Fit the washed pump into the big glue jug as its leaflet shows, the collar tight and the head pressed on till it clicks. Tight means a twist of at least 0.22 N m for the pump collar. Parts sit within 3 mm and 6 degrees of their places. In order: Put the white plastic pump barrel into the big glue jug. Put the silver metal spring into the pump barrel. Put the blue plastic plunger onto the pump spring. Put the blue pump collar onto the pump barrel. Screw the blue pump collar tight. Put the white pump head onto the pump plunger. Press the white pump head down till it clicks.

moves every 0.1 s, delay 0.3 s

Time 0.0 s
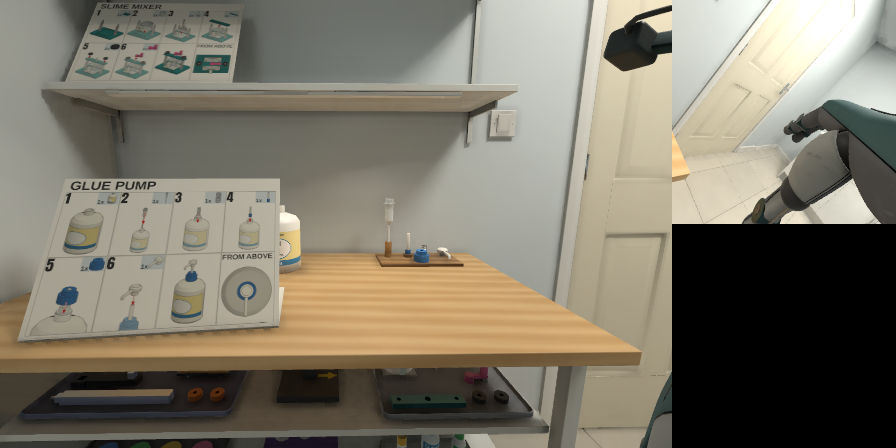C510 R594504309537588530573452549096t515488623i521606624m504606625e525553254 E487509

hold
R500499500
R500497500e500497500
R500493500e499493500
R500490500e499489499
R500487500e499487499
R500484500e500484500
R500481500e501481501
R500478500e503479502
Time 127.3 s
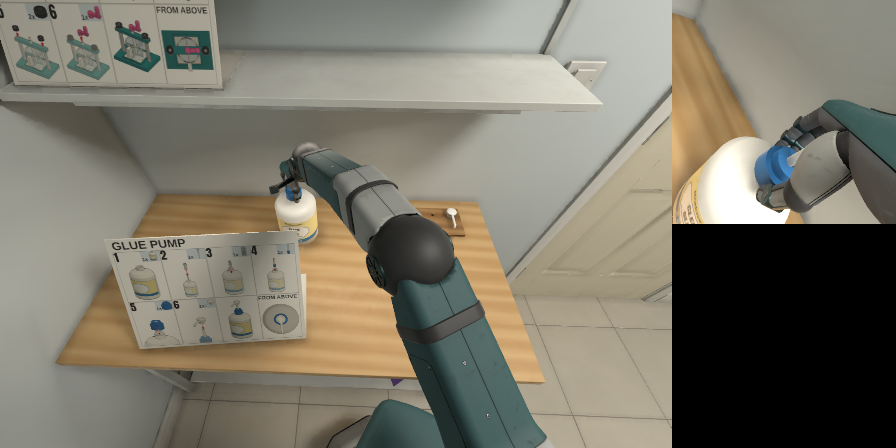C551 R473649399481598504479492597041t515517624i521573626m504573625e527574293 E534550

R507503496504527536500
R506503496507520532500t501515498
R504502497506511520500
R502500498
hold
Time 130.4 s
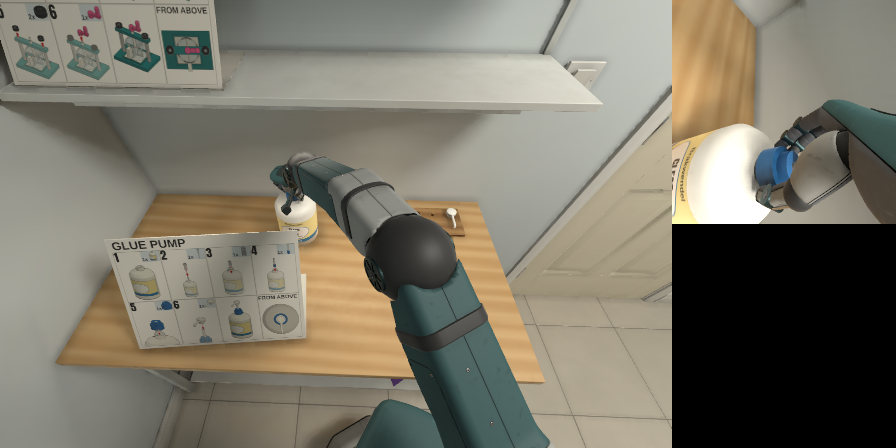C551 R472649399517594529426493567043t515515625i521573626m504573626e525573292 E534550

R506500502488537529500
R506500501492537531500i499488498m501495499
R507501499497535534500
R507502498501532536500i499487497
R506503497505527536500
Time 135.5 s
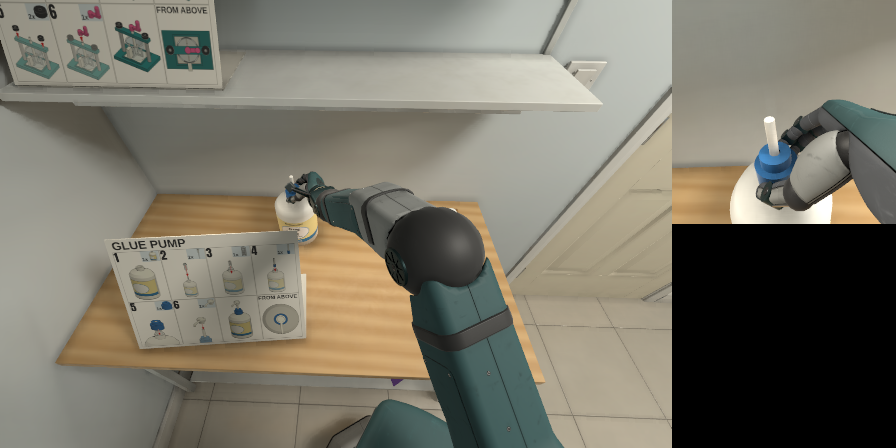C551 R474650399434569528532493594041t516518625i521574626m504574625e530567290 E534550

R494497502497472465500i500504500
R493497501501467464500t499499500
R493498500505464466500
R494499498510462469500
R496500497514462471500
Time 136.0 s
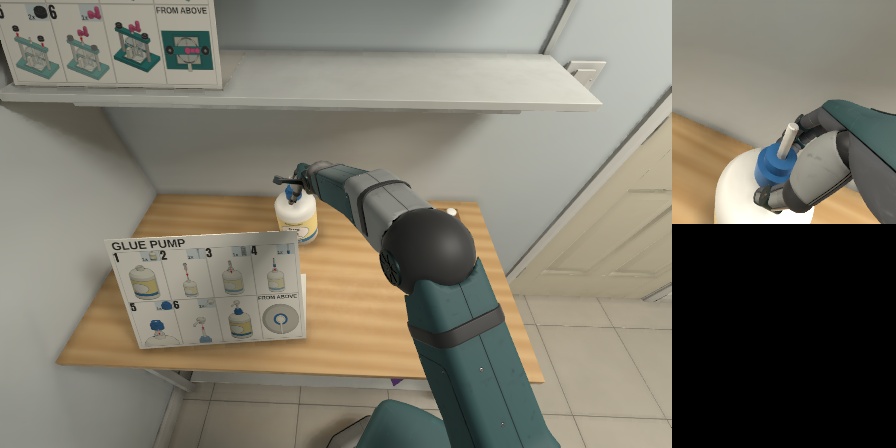C551 R473650399469595506494492599052t516513625i521580626m504580625e527572293 E534550

R496501495519463473500
R497501494522466476500
R499500496515479486500
R500500498505493495500
hold
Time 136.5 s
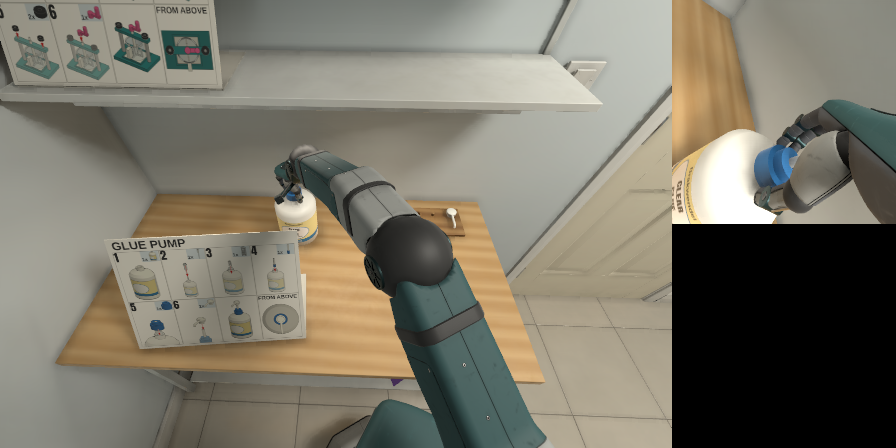C551 R472650398516595527428492569052t515513625i521580626m504580625e525572291 E534550

R500500500500500500500
R500500500
Rt500506500i500495500m500495501
R500500500499501501500
R500499500498503502500i500495500m500495500
R500499501496505503500t500500499i500494500m500494500
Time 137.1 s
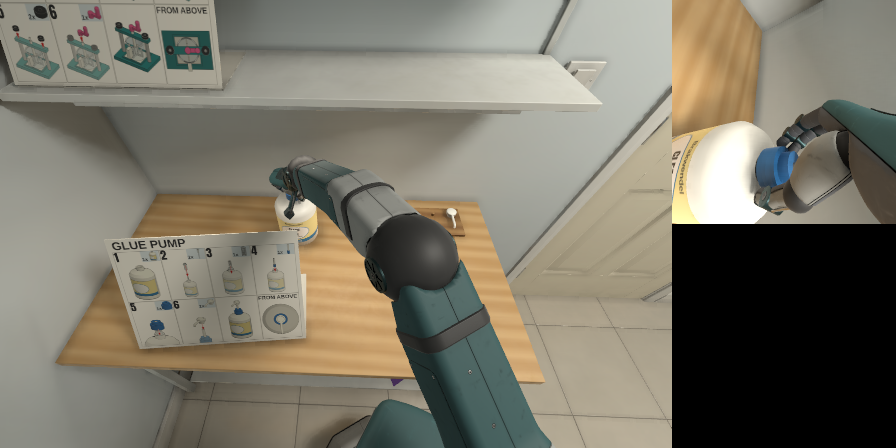C551 R472650398520590538419493558052t515513625i521580626m504580625e525571291 E534550

R500499502494508505500i500494500m500494500
R501499503490514509500t500503500i500498500m500499500
R503499503487521514500t501510499i499497499m500500499
R505500503485528520500t501516498i499494498m500498498
R505500503485534525500t502516497i499492498m500495498
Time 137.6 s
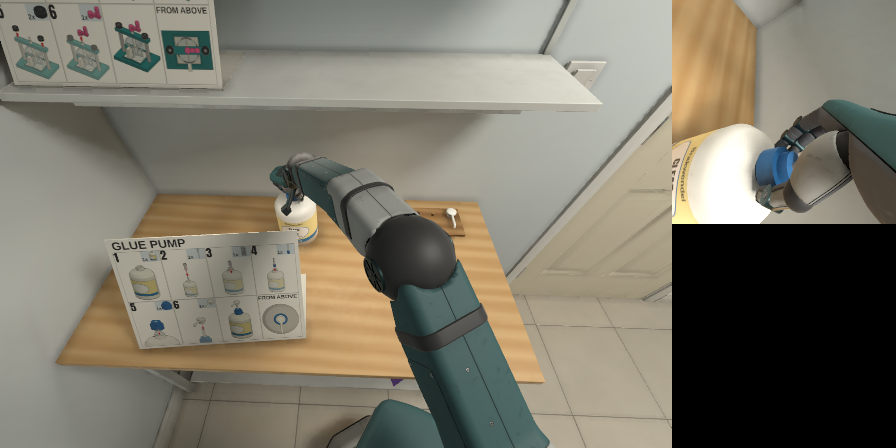C551 R472649399515595526428493569043t515515624i522572626m504573626e525573292 E534550

R506500503488537529500t502515498i500490498m500494499
R506501501492537532500
R507501499496535534500
R507503498500532536500
R506504497505527536500
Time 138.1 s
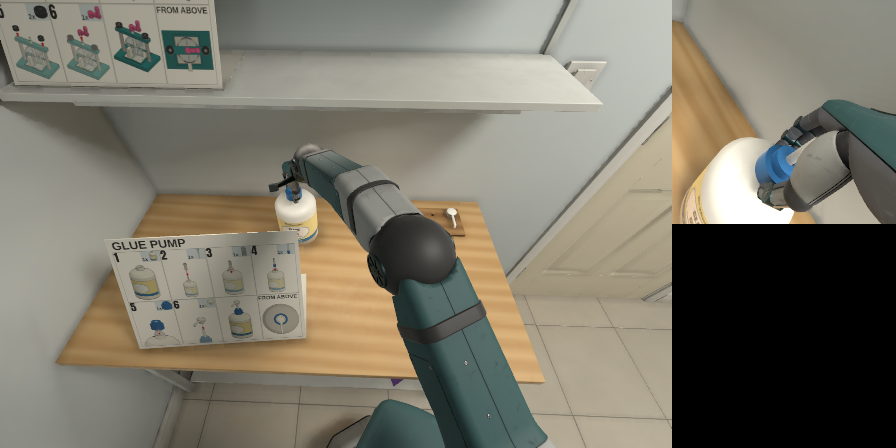C551 R473650399481598504479492597040t515518624i522573625m504574625e527572293 E534550

R505503497507520532500
R504502497505511520500
Rt499514497i499489498
R501499499
hold
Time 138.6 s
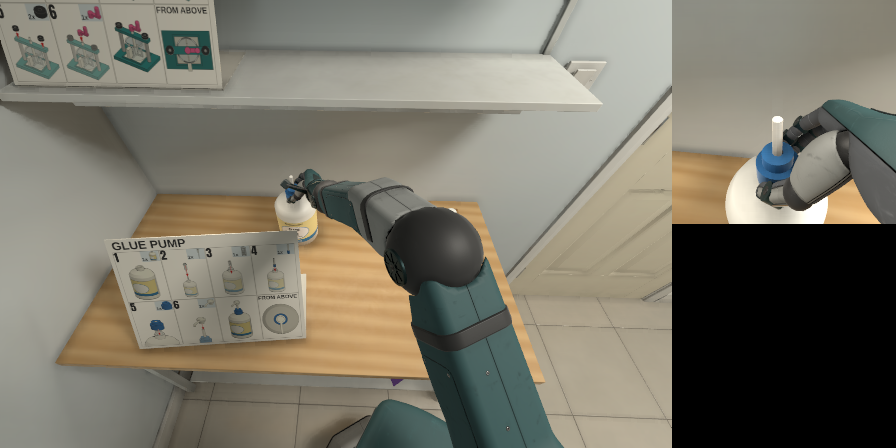C551 R474650399433569528533493594040t516519625i522574626m504574625e530567290 E534550

Rt499511498i499492498m500496499
R501498500500499498500t500504500i500497500m500499500
R500497500499497495500t500499500i500501500m500501500
R499497501496493487500t500497500i500503500m500503500
R497496502495488479500t500496500i500505500m500505500
R495496502496480471500t499496500i500506500m500505500
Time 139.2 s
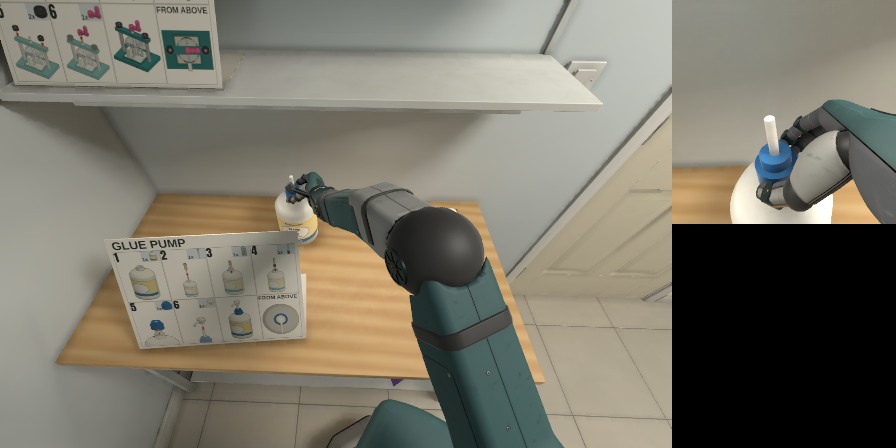C551 R474650399433569528533493594042t516517625i521574626m504574625e530567290 E534550

R494497502497472465500i500504500
R494497501501466463500t499499500
R494498500505464466500t500501500
R494499498510463469500t500501500i500499500
R495500497514462471500
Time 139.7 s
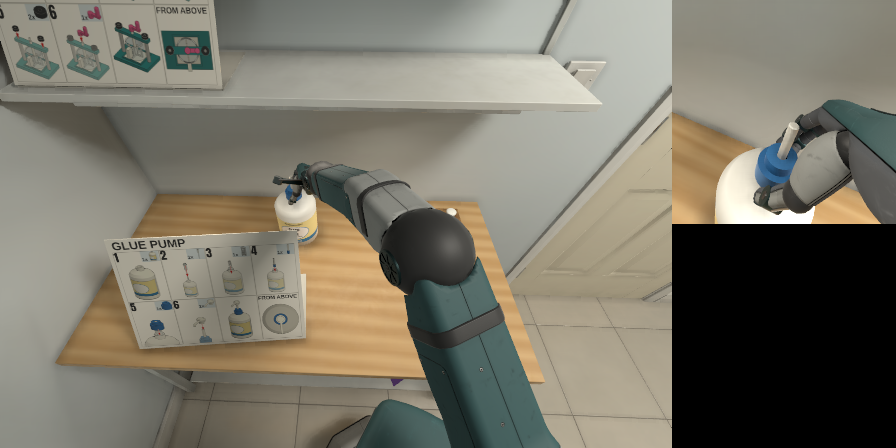C551 R473650399469595506494492599053t516513625i522581626m504580625e527572293 E534550

R496501495519463473500
R497502494522466476500
R499500496515479485500
hold
R500500500
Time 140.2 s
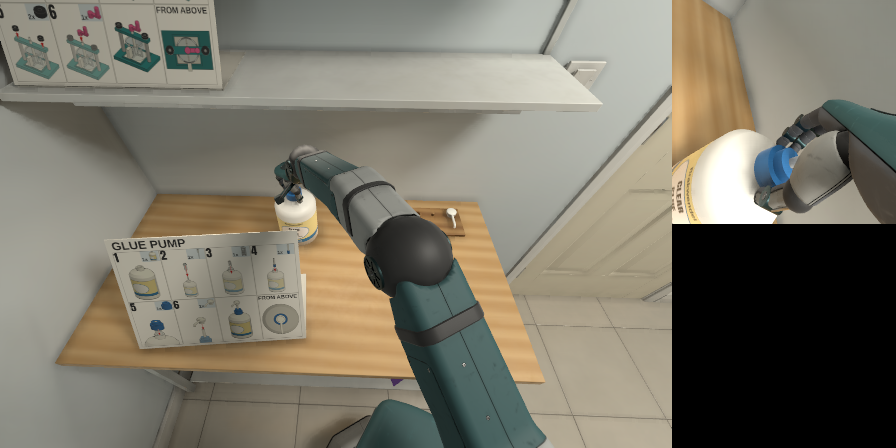C551 R472650398516595527428492569052t515513625i521580626m504580625e525572291 E534550

R500500500500500500500
R500500499
hold
Rt500505500i500494500m500495500
R500499500499501501500
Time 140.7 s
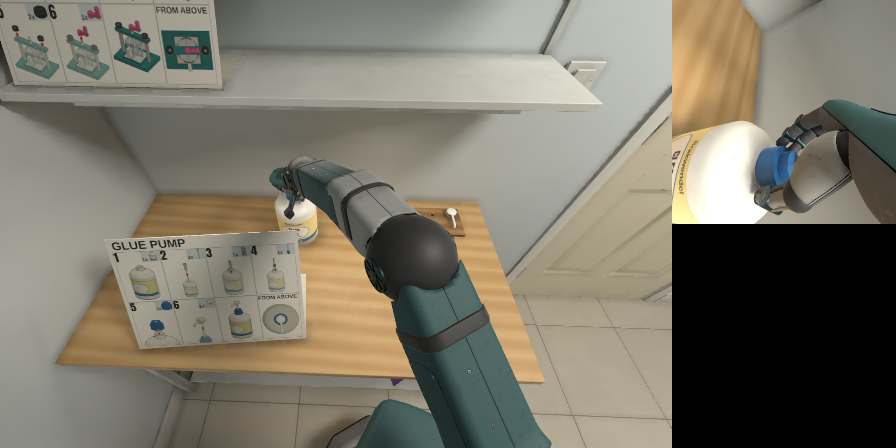C551 R473650398520590538419493558052t515513625i521580626m504580625e525571291 E534550

R500499501498503502500t500505500i500494500m500495500
R500500501496505503500t499500500i500493500m500495500
R501500501494508505500i500498500m500495500
R502499503490514509500t500503500i499496499m500499500
R503499503487520514500t501510498i499494498m501499499
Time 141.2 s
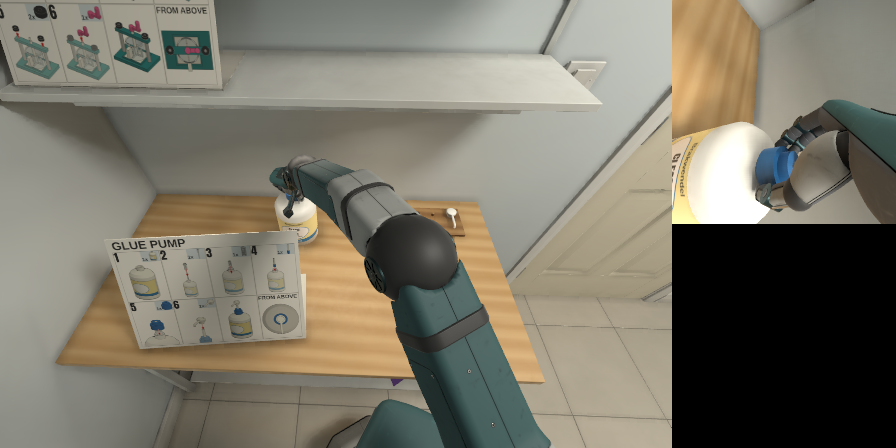C551 R472650398518593533423493563043t515516625i522573626m504574625e525572291 E534550

R504500503485528520500t502515498i499490498m501497499
R505499503485534525500t502516497i500489497m500495498
R506500503488536528500t502514498
R506501501492536530500m500495499
R507501499496535533500i499489498
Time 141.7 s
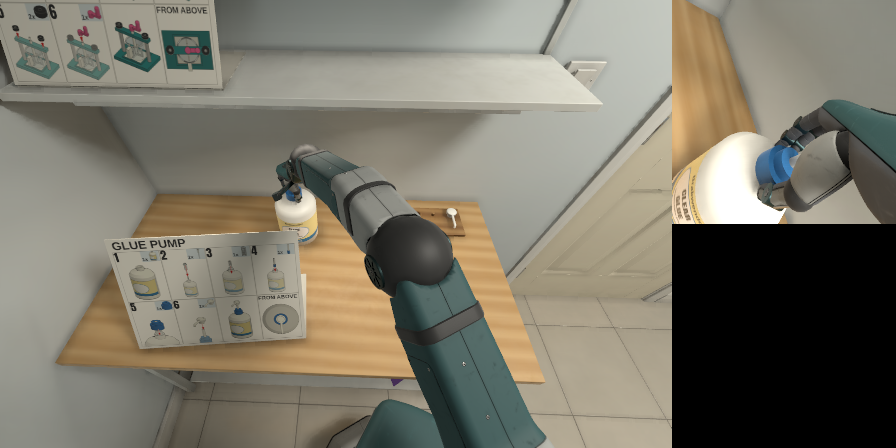C551 R473650399497600507457492590040t514518624i521573626m504574625e526575294 E534550

R507502498500532535500
R506503497504527535500
R505503496506520531500
R504501497505511519500
R502500498502504507500
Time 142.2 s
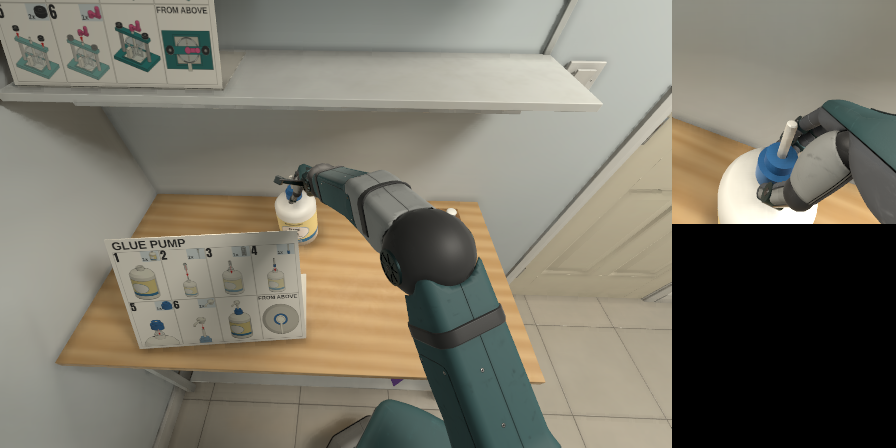C551 R474650399441578521525493597040t515518624i522573626m504574625e530568290 E534550

R501499499
hold
Rt501510498i499491498m500497499
R501498499500499498500t500503500i500497500m500499500
R500497500499497495500t500499500i500501500m500501500
R499496501497493488500t500497500i500503500m500503500
R497496501496488480500t500495500i500505500m500505500
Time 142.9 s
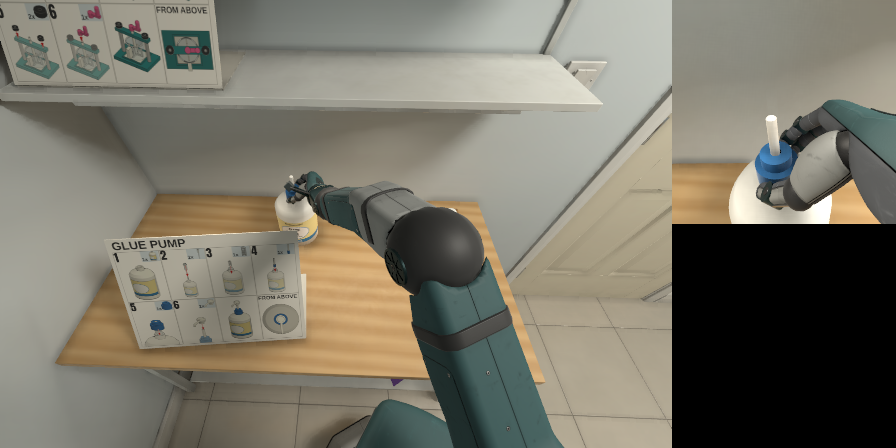C551 R474650399434570527532494595041t516518624i522574626m504574625e530567290 E534550

R495496502496479471500i500507499m500505500
R494497502498472465500t499498500i499504500
R494498501502467465500
R494498500506464467500t499501500i499499500
R494499498510463470500
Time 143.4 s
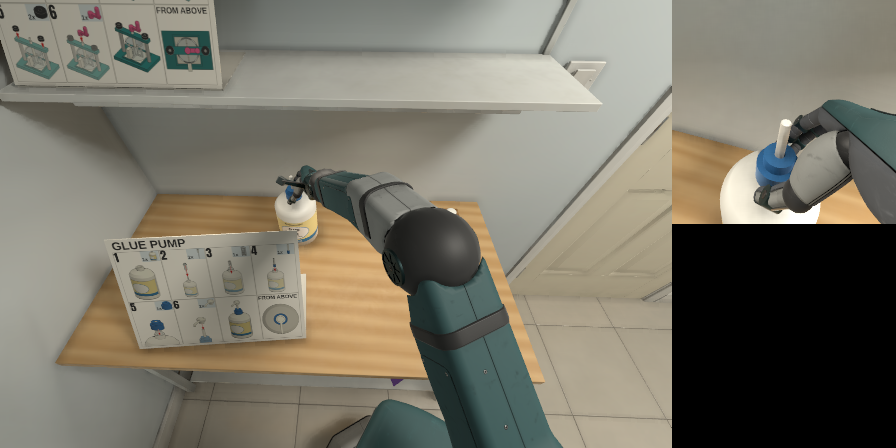C551 R473650399459591510505492600052t516513625i522580626m504579625e528570292 E534550

R495500497514463472500
R496501495519463474500
R497501494521467477500
R499501496515480486500
R500501499505493495500
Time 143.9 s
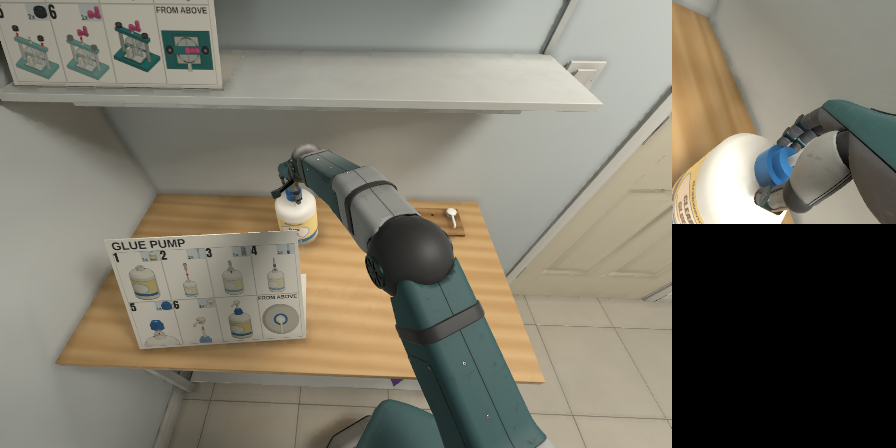C551 R473650399510598518438492578051t515514625i521580626m504580625e525573292 E534550

R500500500
R500499500500500500500
hold
Rt500505500i500495500m500496501
R500499500
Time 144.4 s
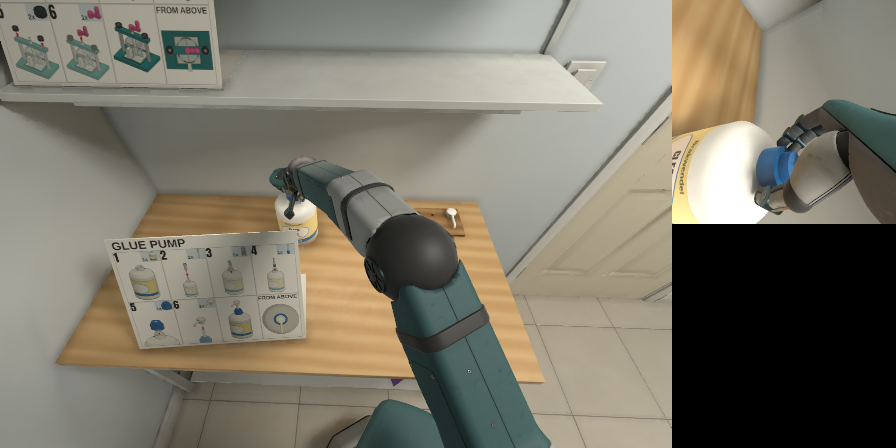C551 R473650398520590538419493558051t515514625i521580626m504580625e525571291 E534550

R500498500499501501500t500505500i500495500m500495501
Rt500499500i500494500m500494500
R500499501499502501500i500494500m500494500
R500500501497503502500i500499500m500497500
R501501500495506504500t501516497i500492498m500496498
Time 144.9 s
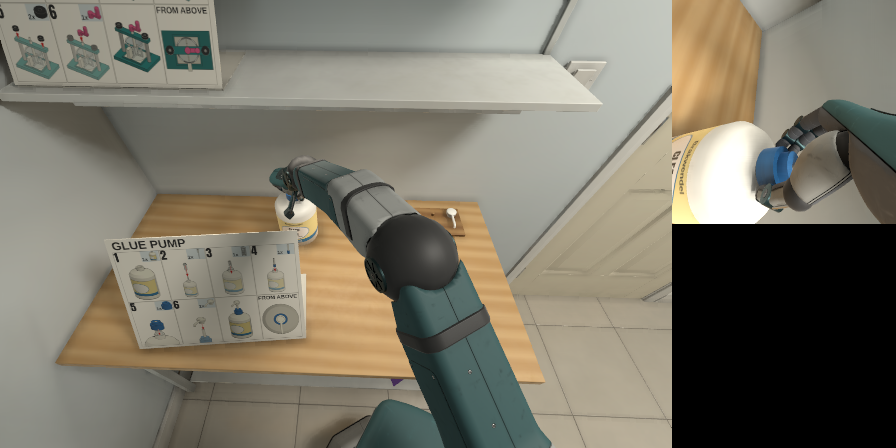C551 R472649398519591537420493559044t515516625i521574626m504575626e525571291 E534550

R503503501490515510500t502530493i500484496m500493497
R504505502485524516500t504539488i499477493m501488496
R504505503484528519500t504536489m501487496
R505506503486528520500t505536489i499475492m501485496
R505507501489528521500m500485496
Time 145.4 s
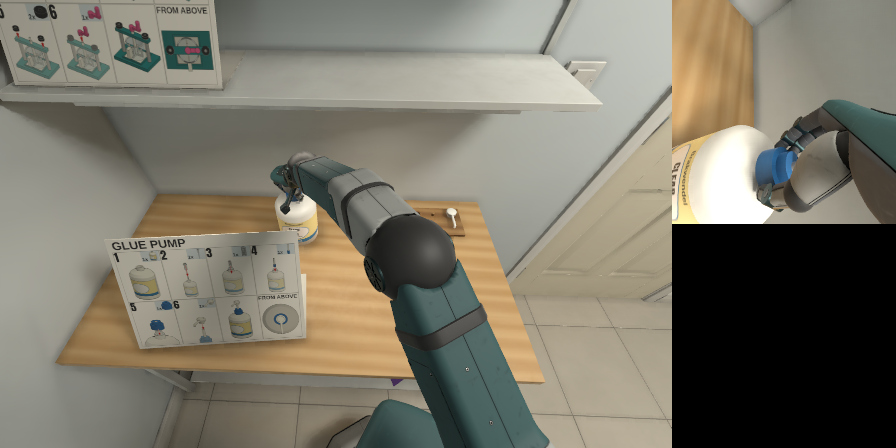C550 R472650399511597520436492576039t514519624i521572626m504574625e525574293 E534550

R506508500491526521500
R504508499495517513500
hold
hold
hold
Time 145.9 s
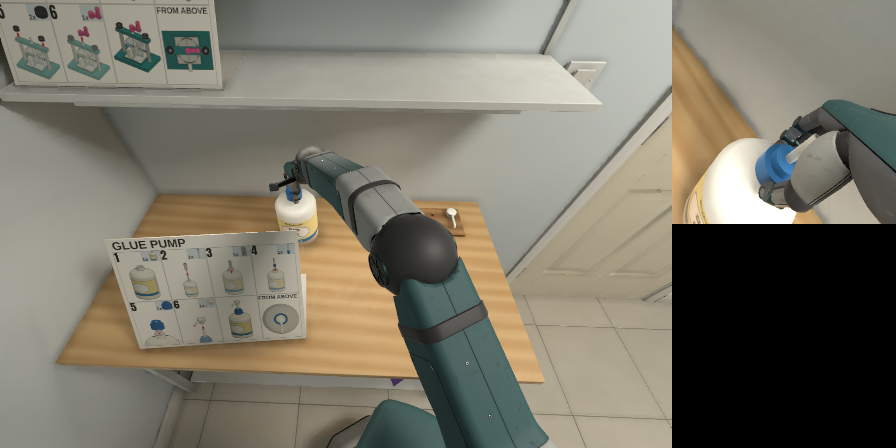C550 R473650399483598504477492597038t514520624i523572626m504573625e527573294 E534550

R503507499498508507500t507535488
R504507499498515513500
R504507498498511510500
hold
hold
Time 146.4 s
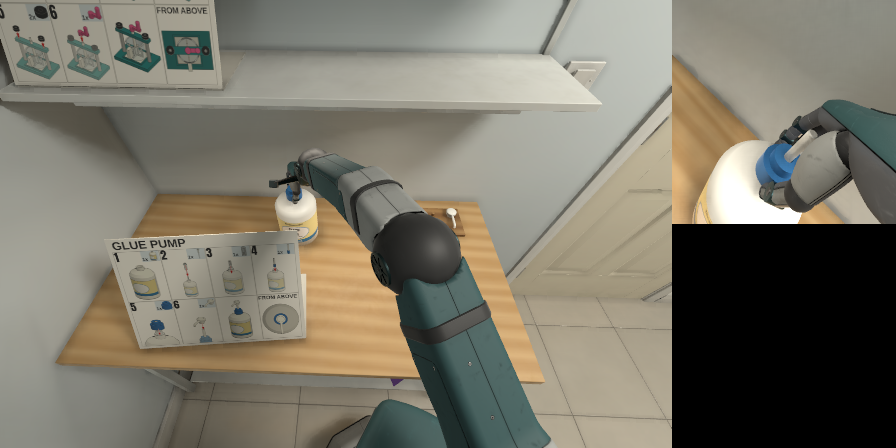C550 R473650399475597504487492599038t514520624i523572626m504573625e528572293 E534550

R501506499
R501506499500502502500t508535489i497474491
R503507499500508509500
R504507498499514514500
R504507498499511511500
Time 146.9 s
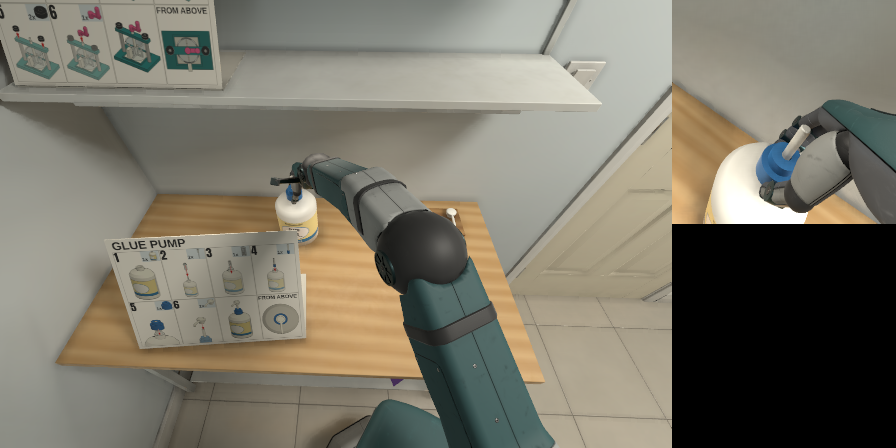C550 R473650399470595505494493600038t513520624i523573626m504573625e528571293 E534550

hold
Rt510535488
hold
Rt508527493i497480494m501489497
R501504500500499499500t502509499i499493499m500496500
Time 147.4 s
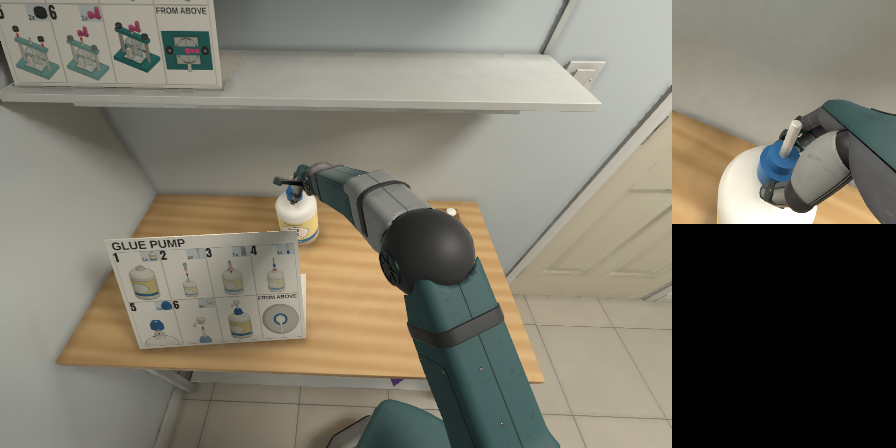C550 R474651399457590510508493599038t513520624i523572626m504573625e529569292 E534550

R500502501499497496500t500499500i500501500m500501500
R500501501499497496500t500497500i500503500m500503500
R499499501500497497500t500496500i500505500m500505500
R499497501500498497500t501489500i499512499m500513500
R500496501t502489500i499510499m500509500
R504491499500501501500t502494500i499506499m501504500
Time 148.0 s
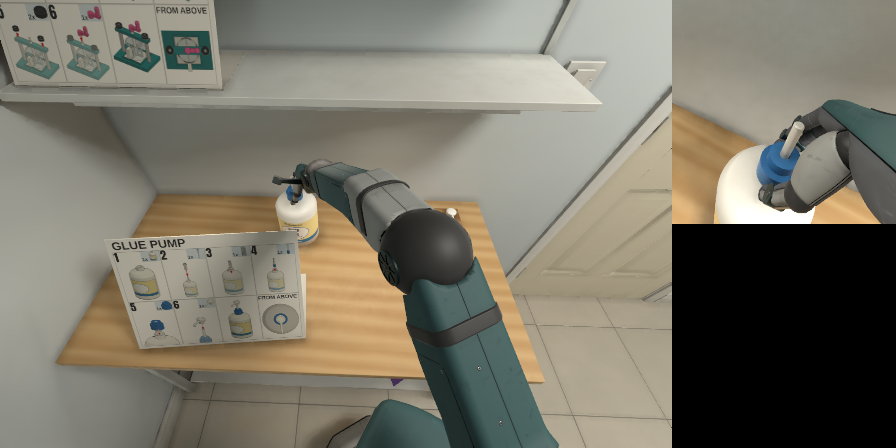C551 R474651399461592508504493600044t513517624i523575626m503576625e529570292 E534550

R509485497501503503500t501500500i499501500
R521482497502504502500
R532486499504503499500
R542498502506499494500
R547511504506495488500
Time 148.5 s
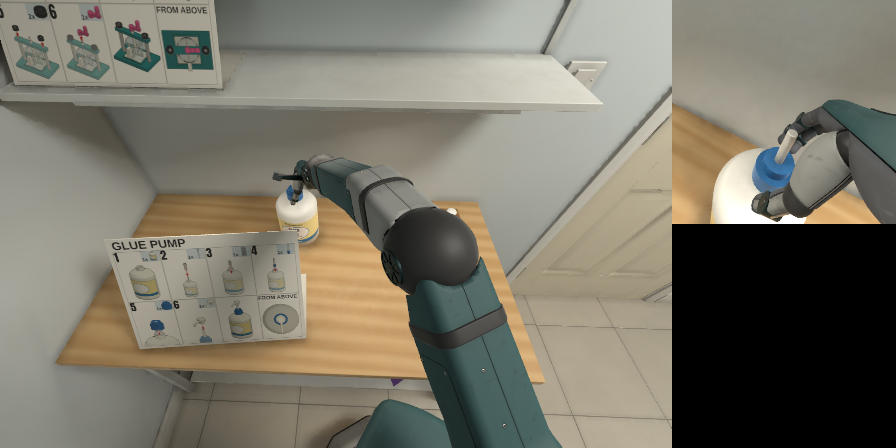C551 R476646398461592509505492600062t515508624i522585625m504584625e531566289 E534550

R550517505506493485500
R551518505506494485500
R551518505506494485500
R551518505506494485500
R551518505505494484500
